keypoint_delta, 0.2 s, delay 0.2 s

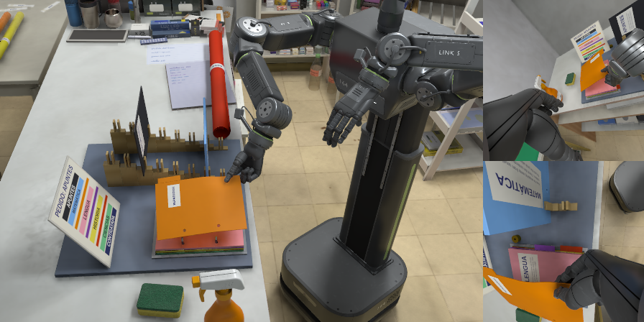R -24 858 912, -64 23 -73, 9 97 22, 0, tips 13 34 103, 20 42 106, 5 42 105, -9 36 47, -18 35 42. L 236 684 894, 0 100 0, 80 0 60, 81, tips 13 10 103, 18 -89 104, 3 -90 105, -11 -90 102, -24 -88 86. Base. Camera 990, 1 66 75, 100 -1 0

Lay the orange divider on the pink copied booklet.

R499511499498501503499501502t507540470i492475485m498480485r500500500l500500500 L500500500 B500500500
